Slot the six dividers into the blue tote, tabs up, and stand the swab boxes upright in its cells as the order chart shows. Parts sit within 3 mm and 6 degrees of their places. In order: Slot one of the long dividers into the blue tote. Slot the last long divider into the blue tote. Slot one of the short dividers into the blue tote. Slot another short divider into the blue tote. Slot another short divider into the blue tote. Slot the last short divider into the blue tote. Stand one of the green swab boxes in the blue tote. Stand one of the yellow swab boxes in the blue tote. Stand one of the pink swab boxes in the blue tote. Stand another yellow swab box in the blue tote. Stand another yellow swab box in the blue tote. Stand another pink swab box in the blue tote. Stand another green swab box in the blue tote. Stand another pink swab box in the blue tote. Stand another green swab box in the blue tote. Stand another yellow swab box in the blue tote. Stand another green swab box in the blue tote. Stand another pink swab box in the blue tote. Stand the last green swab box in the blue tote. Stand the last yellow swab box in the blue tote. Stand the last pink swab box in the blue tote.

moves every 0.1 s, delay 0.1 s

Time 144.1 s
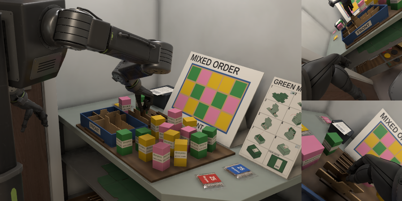C519 R489653660500600500582500557000t512534605i520546606m506545606r491533556l482533549e503582583 L388659622496600493433492426081t513510603i518411604m503410605r489410602l476412586e322612556

R500464500t502515494i499494497m499493496e510476501
R500456500500498500500t501513495
R499457499500494500500r500500498l501500498
R499463499501489500500r500500498
R500470499501483501500
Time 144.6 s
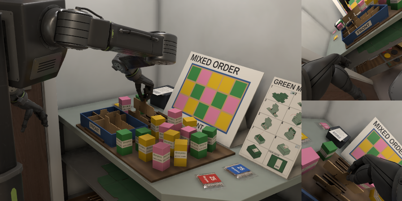C519 R489639660500600500580500560000t512535605i520546605m505546605r492533553l482533547e507573581 L388659622496600493433492426081t513510603i518411604m503410605r489410602l476412586e322612556

R499475498501478501500r500500498l500500498
R497478496501476501500e515484482
R493483493501475501500e514484482
R490488490501475501500r500501498l500501498
R487493486501475501500
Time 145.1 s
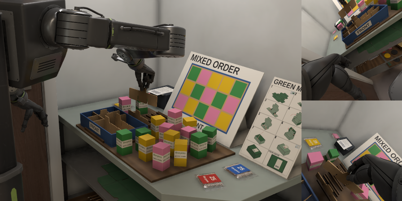C519 R488630659499600502558499582000t512535605i520546605m505546605r492533550l482533545e513566574 L388659622496600493433492426081t513510603i518411604m503410605r489410602l476412586e322612556

R485497484501476501500
R483499482501476501500
R482501481501476501500r500501499l500501499
R482501481501475501500
R482501481501475501500
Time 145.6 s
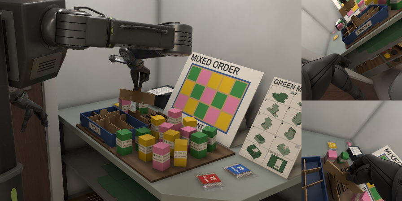C519 R482629652497600502526498597000t512535605i520546605m505546605r492534548l482535543e517565566 L388659622496600493433492426081t513510603i518411604m503410605r489410602l476412586e322612556

R482500482501475501500e506491487
R482500482501476501500i498494498r500501499
R483500482501476501500
R482501481501476501500
R482500481501475501500
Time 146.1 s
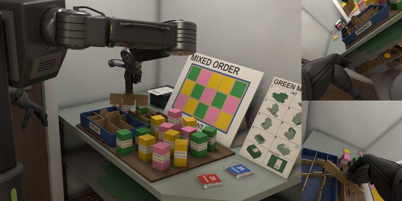C519 R474630645495600503491497600000t512535605i520546605m505545605r492536547l482535542e519562561 L388659622496600493433492426081t513510603i518411604m503410605r489410602l476412586e322612556

R482500481501475501500
R482501482501475501500
R483501483501476501500e501485501
R484505484501478501500e500486504
R486510486501481501500
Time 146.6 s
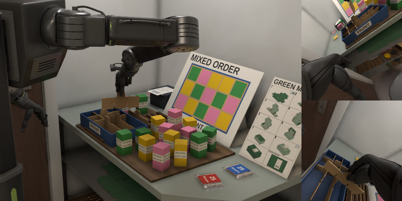C519 R467630637493600503457495590000t512535605i520546605m505545605r492536547l482535542e520557560 L388659622496600493433492426081t513510603i518411604m503410605r489410602l476412586e322611556

R490517489501486500500
R493524493
R496523496500497500500
R498515498
R499506499
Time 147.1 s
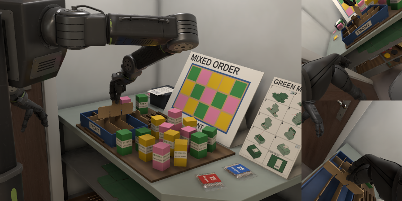C519 R464638634493600502443494582000t512535605i520546605m505545605r492536547l482535542e519560562 L388659622496600493433492426081t513510603i518411604m503410605r489410602l476412586e322611556

hold
hold
hold
R499500501498498498500
R499501502497497497500
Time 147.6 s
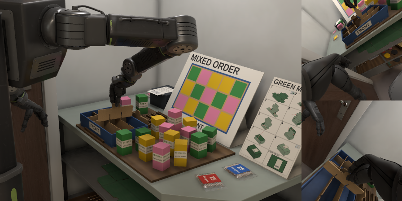C519 R464639634493600501443495582000t512535605i520546605m505545605r492536547l482535542e519560563 L388659622496600493433492426081t513510603i518411604m503410605r489410602l476412586e322611556

R499502501497497497500
R499504500
R499505499
R499506499
R499505500
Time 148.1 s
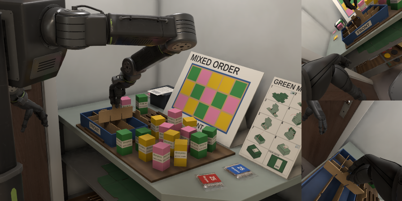C519 R464641634495600499441498581000t512535605i520546605m505545605r492536547l482535542e518559565 L388659622496600493433492426081t513510603i518411604m503410605r489410602l476412586e322611556

R499503500
R500501500
R501500500
hold
R499500500501500499500
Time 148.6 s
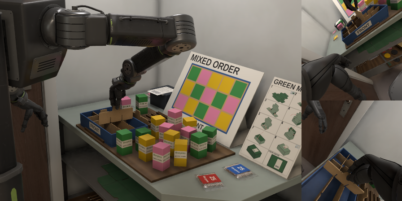C519 R464642635495600499441498581000t512535605i520546605m505545605r492536547l482535542e518560566 L388659622496600493433492426081t513510603i518411604m503410605r489410602l476412586e322611556

R497502498502500497500
R496503498503500496500
R497504498
R498505498
R499506499
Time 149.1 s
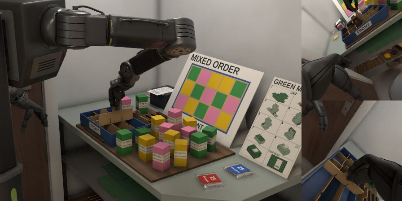C519 R464644634499600502441498581000t512535605i520546605m505545605r492536547l482535542e518562565 L388659622496600493433492426081t513510603i518411604m503410605r489410602l476412586e322611556

R499506499
R499504499
R499502499
hold
hold
R499502499
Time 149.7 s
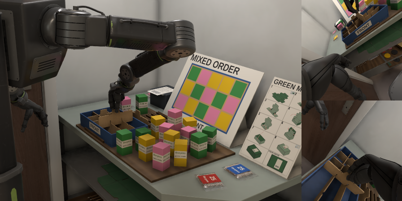C519 R464645634499600502441498581000t512535605i520546605m505545605r492536547l482535542e518564565 L388659622496600493433492426081t513510603i518411604m503410605r489410602l476412586e322611556

R499505499500500499500
R499507499
R499507499
R499507499
R499507499
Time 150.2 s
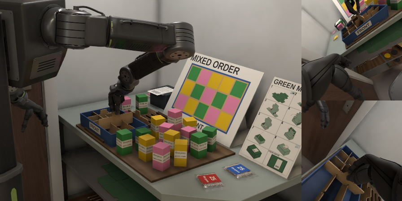C519 R463648634500600502441498581000t512535605i520546605m505545605r492536547l482535542e517566565 L388659622496600493433492426081t513510603i518411604m503410605r489410602l476412586e322611556

R500509500
R500510500
R500512500
R499512499
R499509499
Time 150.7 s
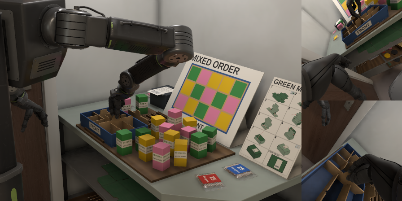C519 R464652634499600502441498581000t512535605i520546605m505545605r492536547l482535542e517569566 L388659622496600493433492426081t513510603i518411604m503410605r489410602l476412586e322611556

hold
Rt500512496
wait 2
Rt500506498i499497499m500497499
R499501499t501500500i500501500m500501500
Rt500499500
Rt500499500i500502500m500502500
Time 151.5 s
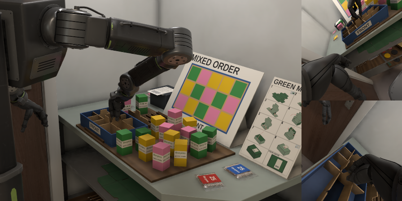C519 R464653634500600502441498581000t512534605i519546605m505546605r492536547l482535542e516570566 L388659622496600493433492426081t513510603i518411604m503410605r489410602l476412586e322611556

Rt500498500i500502500m500502500
R500499500t500498499i500503500m500503500
R500491500500502500500t500493499i500506500m500506500r500500502l500498502
R500484500500506500500i500504500m500504500r500499503l500498504
R499480500500512500500m500503500r500498504l500499503
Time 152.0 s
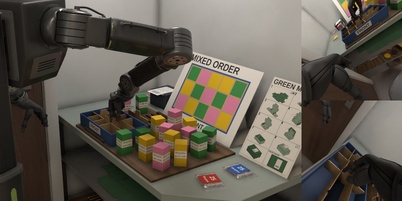C519 R464653634500600502442498581010t512529604i519551605m505551605r492536548l482534543e517569565 L388659622496600493433492426081t513510603i518411604m503410605r489410602l476412586e322611556

R501482500500518500500t501498500r500500504l501499505e503509485
R503485503500523500500r500500503
R506488506500525500500r500500503
R507491508500525500500
R508494509500524500500r500500502l500500501
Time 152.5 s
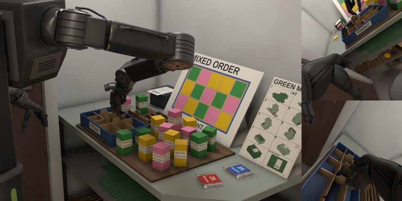C519 R465646635500600501466499594014t513526604i519552605m505553605r492534554l482533549e517574560 L388659622496600493433492426081t513510603i518411604m503410605r489410602l476412586e322612556

R510496511500524500500
R511498512500525500500r500500501l500500501
R512499513500525500500
R512499513500525500500
R512499513500524500500e493508511
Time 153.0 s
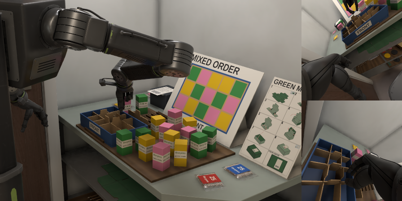C519 R470645641499600501505499600014t513526604i519552605m505553605r492534555l482533550e515579561 L388659622496600493433492426081t513510603i518411604m503410605r489410602l476412586e322612556

R512499513500524499500
R512499513500525499500
R512499513500525499500
R512499513500525500500
R512499513500524500500
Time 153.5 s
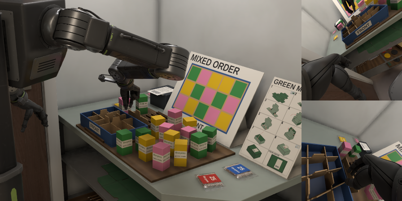C519 R475645646500600500536500593014t513526604i519552605m505553605r492534555l482533550e512583566 L388659622496600493433492426081t513510603i518411604m503410605r489410602l476412586e322612556

R512499513500524500500
R512499513500524500500e489504519
R511500513500525500500e490497523
R511500512500525499500e491489526
R510502511500524499500e490487527
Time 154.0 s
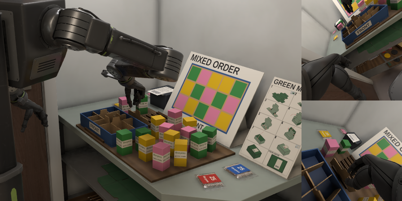C519 R480645652499600500566501575014t513526604i519552605m505553605r492534555l482533550e508584574 L388659622496600493433492426081t513510603i518411604m503410605r489410602l476412586e322612556

R508504509500522499500e490484527
R506510507500515500500e491486523
R505515505500508500500e493490517
R503513503e495495510
Re497498505
